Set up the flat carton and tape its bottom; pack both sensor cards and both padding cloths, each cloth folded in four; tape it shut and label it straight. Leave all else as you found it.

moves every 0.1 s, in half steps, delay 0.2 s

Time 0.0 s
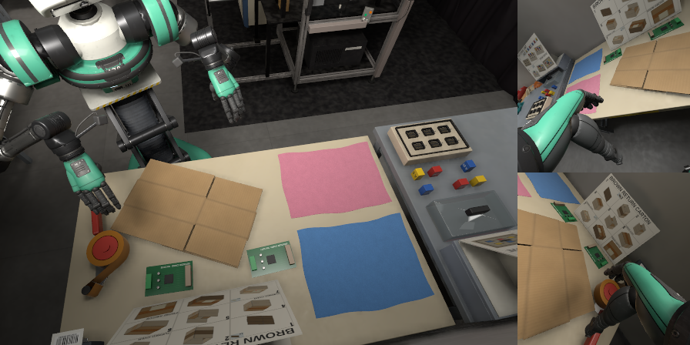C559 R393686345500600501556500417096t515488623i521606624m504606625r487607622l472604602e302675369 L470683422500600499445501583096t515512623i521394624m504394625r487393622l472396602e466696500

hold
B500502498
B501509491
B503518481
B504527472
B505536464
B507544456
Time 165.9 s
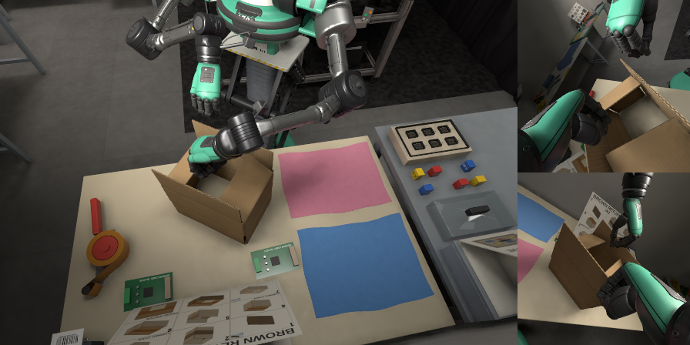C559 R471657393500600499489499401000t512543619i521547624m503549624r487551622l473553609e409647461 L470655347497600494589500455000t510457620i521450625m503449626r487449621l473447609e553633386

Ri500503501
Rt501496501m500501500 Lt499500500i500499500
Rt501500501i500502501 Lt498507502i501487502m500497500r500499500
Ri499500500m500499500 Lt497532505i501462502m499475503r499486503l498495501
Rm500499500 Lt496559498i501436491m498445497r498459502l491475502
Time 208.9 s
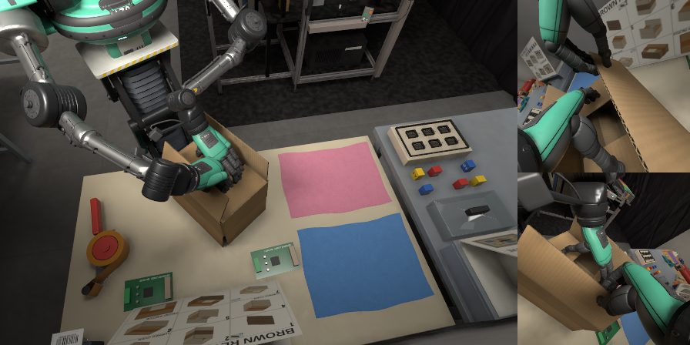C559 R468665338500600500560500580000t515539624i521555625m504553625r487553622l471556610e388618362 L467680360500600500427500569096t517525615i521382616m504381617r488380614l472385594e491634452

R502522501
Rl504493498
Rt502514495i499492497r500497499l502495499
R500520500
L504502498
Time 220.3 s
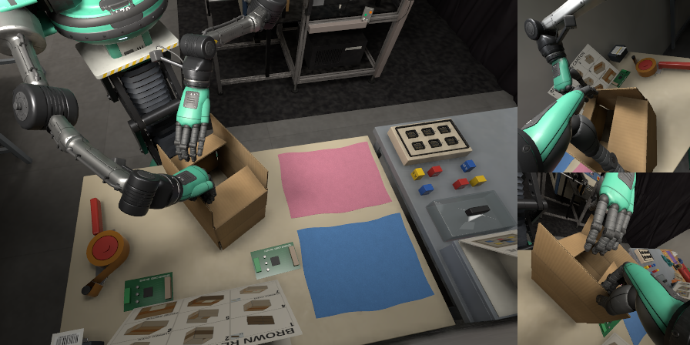C559 R461662330500600500560500580000t516540624i520555626m504552624r488549621l472551610e385617359 L455653369499600500517500598096t515530612i521375611m504374611r487376610l471380589e505622464

R489498491e490494494 L499498480501468498500t500498502i500501501m500501501r500502501l501501501
R489498491 L500498482500468500500i500502502m500504503l500501501
R489500491 L503502484500468500500t500498501i500500501m500501501r500502502l500501501
R489498491500502500500 L506502484498468499500i500501501m500501501r500501501l500501501
R489498491i500486494m500495497r500499500 L507502482498468499500r500501501l500501502
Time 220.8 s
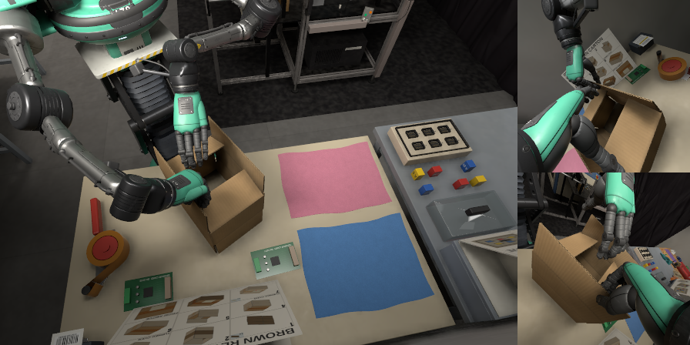C559 R458662328500600500561500579000t516540624i520555626m504552624r488549621l472551610e383617358 L454653364499600500487500599096t515529614i521378613m504376613r487378611l471381591e500623456

R489500491 L507502482500468500500t499497502i500503502m500502501r500501501
R491500492 L510504482501468498500i500503502m500504503r500502501
R491498492500502500500 L510502485501472498500r500501501
R492498493 L510502488500478500500i500502501m500501501e492494482
R495500496 L509500492498484499500t500501500i500500501m500501501l500499499
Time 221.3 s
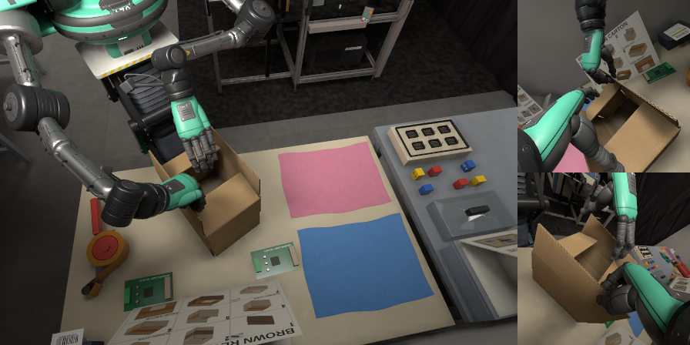C559 R455662325500600500562500579000t516540624i521554626m504552624r488549621l472551610e382616358 L456653359499600500459500591096t515526615i521380615m504378615r488380613l472384593e496624449

R498500499 L505500497498490499500t501499500i500502501m500501501
Rt500518493r500498499 Lt501500500i501500500
L500500500
hold
hold
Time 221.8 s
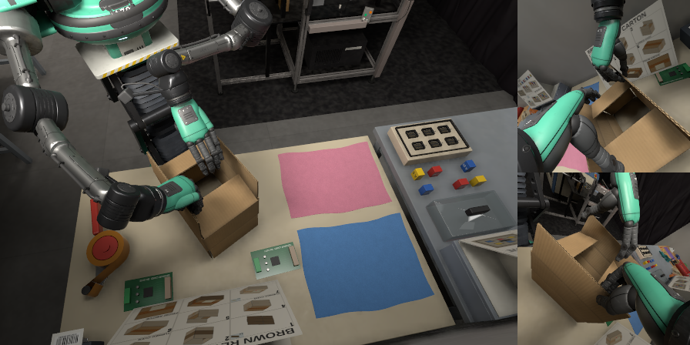C559 R454662324500600500563500578000t515540624i521554626m504552624r487549621l472551610e381617357 L458654357500600500447500585096t516525616i521382616m504381618r488380614l472384594e494624447

hold
hold
L499498502
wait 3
L508506497500498500500
L519512490500496500500
L529520485501492498500i499500500
L531526482501492498500
L524530484500492500500
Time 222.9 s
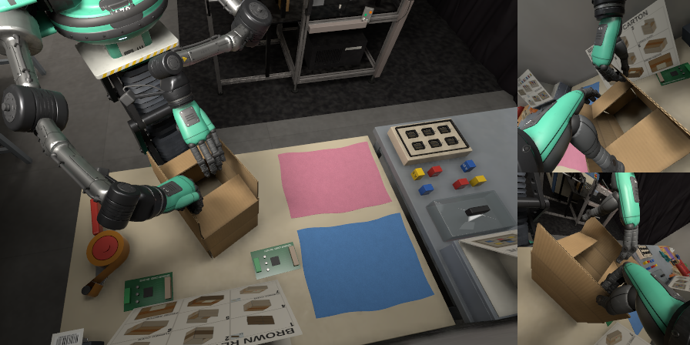C559 R454662324500600500563500578000t515540624i521554626m504552624r487549621l472551610e381617357 L460655356500600500446500584096t516525616i522382616m504381618r488380614l472384594e494624447

L516534488500492500500
Rt499518493 L507538492500492500500
L503540497
L501542498498496499500
L501546498498496499500
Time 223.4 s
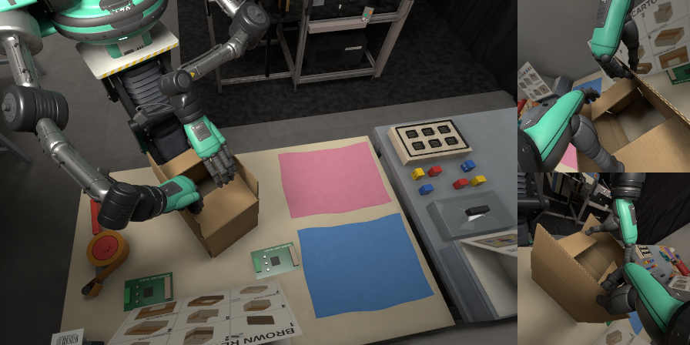C559 R454662324500600500563500578000t515540624i521554626m504552624r487549621l472551610e381617357 L465663352500600501440499580096t516525616i521381616m504381618r488380614l472384594e492626446

L500546500500496500500
L500544500
L499540502e496508505
L499538502
L500530503t499500500
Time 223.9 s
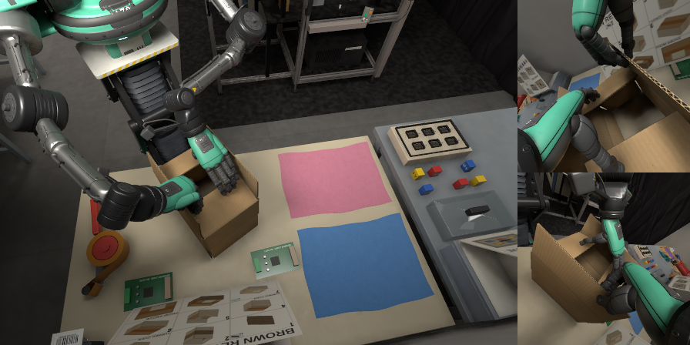C559 R454662324500600500563500578000t515540624i521554626m504552624r487549621l472551610e381617357 L466675352500600501438499578096t516525616i521381616m504381618r488380614l472384594e490630447

L500522503
hold
Lm499500500
Lt499501499
hold
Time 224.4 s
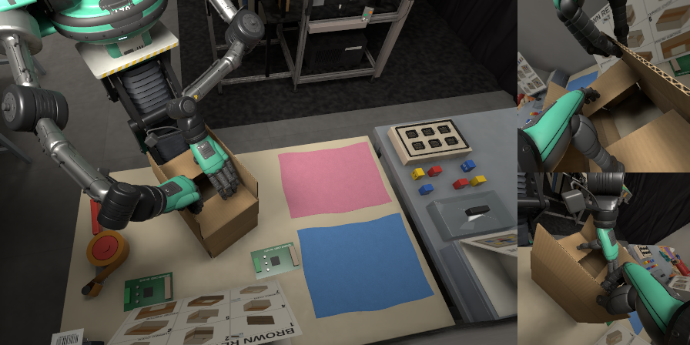C559 R454662324500600500563500578000t515540624i521554626m504552624r487549621l472551610e381617357 L465681352500600501438500578096t515525616i521381616m504381617r488380614l472384594e489632448

hold
R500500500
R500502500
R503504503 Lt500499500
R508504507
R509506508
R509506508 Lt501500500
R509506508 Lt502500500m499501500
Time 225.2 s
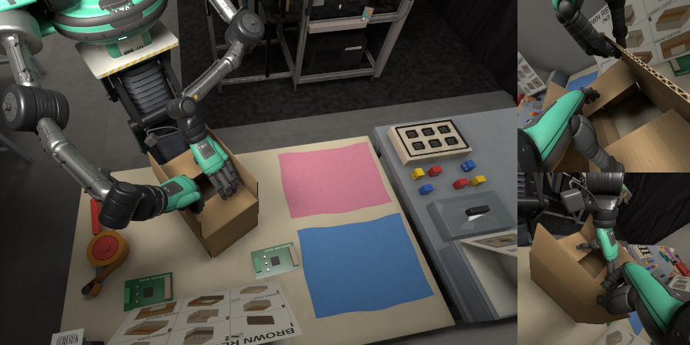C559 R455663325500600500563500578000t515540624i521554626m504552624r487549621l472551610e381617358 L465681352500600500438500578096t515525615i521381616m504380617r488380614l472384594e489632448

R511506509 Lm499502501
R511508509
R511508509 L500502500t502501501m500502501
R511508509
R511508509500500500500 Lt501501501
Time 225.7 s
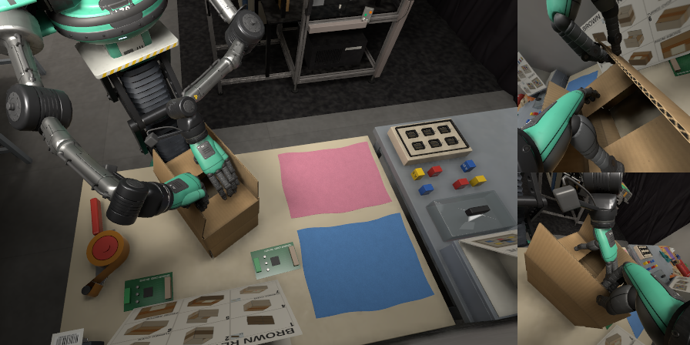C559 R457663326500600500563500578000t515540624i521554626m504552624r487549621l472551610e383617358 L465681352500600501438500578096t515525615i521381616m503380617r488380614l472384594e489632448

R511510509t498518493i500487495l501499499 Lt501500500m501502501
R511512509 Lt501500500
R511512509 Lm502502501
R511514509i498488495m501495497l500499500 Lt499499500
R511516509 Lm502501500
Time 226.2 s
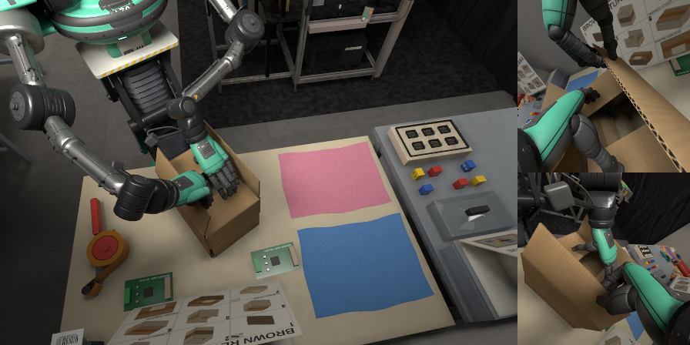C559 R460664328500600499563501578000t515539624i522554626m504552624r487549622l472551609e384617359 L466681352500600501438500578096t515526616i521381616m503381617r488380614l472384594e489632448

R509516508
R506516505 Lt502500500
R505516504 Lt503500500
R505516504 Lm500500501
Rl502498499 Lt503500500
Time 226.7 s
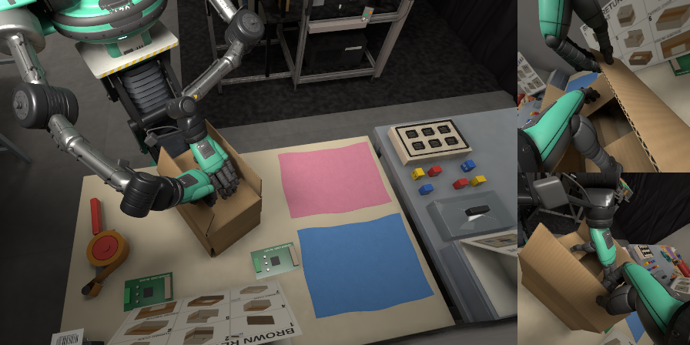C559 R461664330499600499563501578000t515539624i521555626m504552624r487549622l472552610e385617360 L465681352500600501438500578096t513525616i521381616m505382617r488380614l472384594e489632448

Lt503500500
Lm500499500
R502516501503500500500
R506518505499500504500 L507502501
R509520508495500509500 L513498506499500502500
R509520508493500508500 L511484509t502500499
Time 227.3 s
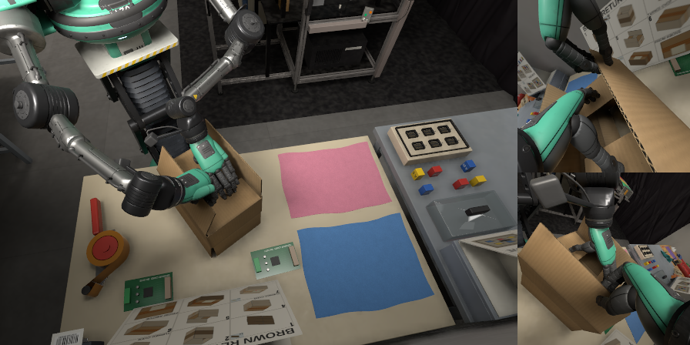C559 R462665330499600499563501578000t515539624i521555626m504552624r487549622l472552610e386617360 L465681352500600500438500578096t515525616i521381616m504381618r488380614l472384594e489632448

L504468511
R502518501500500503500 L496456510t499500500
L492448509t498501500
R502518501502498501500 L491448513t498501500
L490450518e514482502
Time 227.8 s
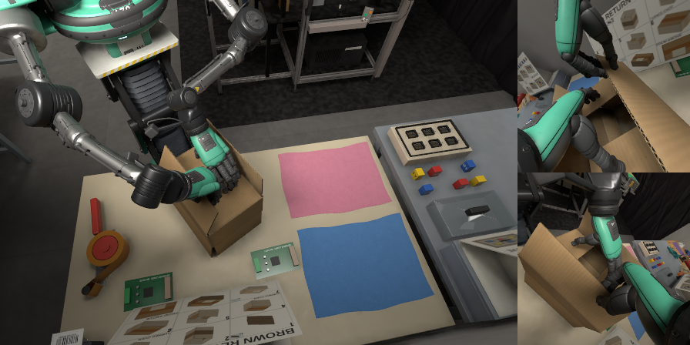C559 R463665331493600494563509577000t515539624i521554626m504552624r487549622l473552610e387617361 L466675355500600500438500578096t517525615i521381616m504380618r488380614l472384594e492631450

R502518501500500503500 L490452521t499500500
R502518501 L489454522
R502518501499500502500 L487458524
R502518501 L486462525
R503518503500500503500 L486468525502506501500
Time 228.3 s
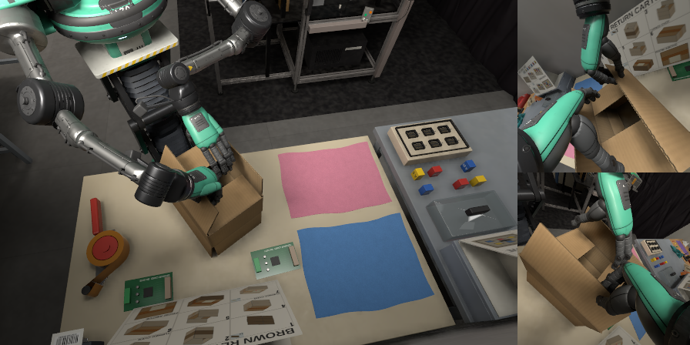C559 R463665331491599493562511577000t515539624i521554626m504552624r487549622l473551609e389616361 L463662360500600499438500578096t515525615i521381616m504380618r488380614l472384594e495627451

R503520503499500504500 L489476525502514501500t500501499i500499499m500499499r500499499
R505520504498500506500 L492482527500522500500
R505520504498500506500 L492484530500528500500t500502499i500498499l499498498
R505522504498500506500 L492486530502532501500m500499499
R505522504496500507500 L494490529502532501500t500502499i500498499m500499499r500498499l499497497
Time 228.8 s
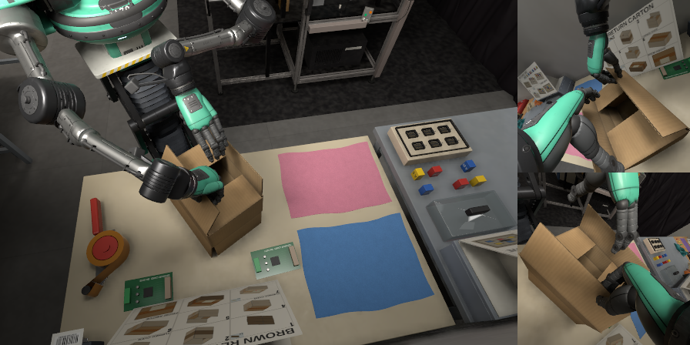C559 R464666332488599490562515577000t515539624i521554626m504552624r487549622l473551609e390616361 L459654367500600499445501584096t515525615i521381616m504380617r488379613l472384594e498626454

R506522505496500507500 L493496526502532501500m500499499
R506522505496500507500 L493500520500532500500t500502499i500499499m500498499r500498498l499497497e519488533
R505522504496500507500 L494500516500532500500m500499499r500499499
R505522504495500506500 L494500516502532501500t500502499i500498498m500498498r500499499l499497497
R505524504495500506500 L494502513502532501500
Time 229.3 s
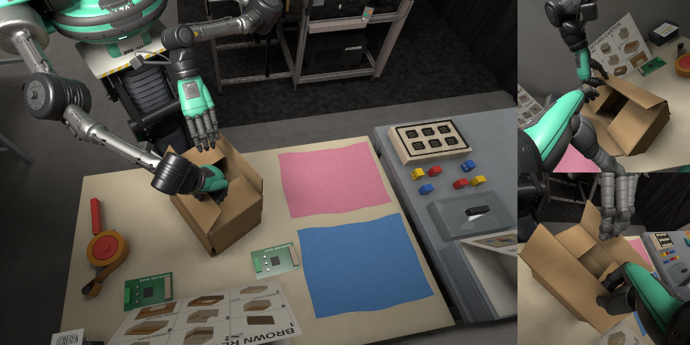C559 R465667333481597485561523576000t515539624i521554626m504552624r487549622l473551609e393614363 L457652375500600499471501596096t515528614i521379614m504378616r487377612l472383593e503624463

R505522504496500507500 L495502509502532501500t500501499r500498499l499497497
R503522503496500507500 L498500506499530502500t500501499m500499499
R505522504496498507500 L500500503499530502500t500501499i500499499m500498499r500498498l500498497
R505522504496498507500 L500502503502532501500t500501499
R505522504496500507500 L499502502502532501500t500502499i500498499m500498499r500499498l500498498
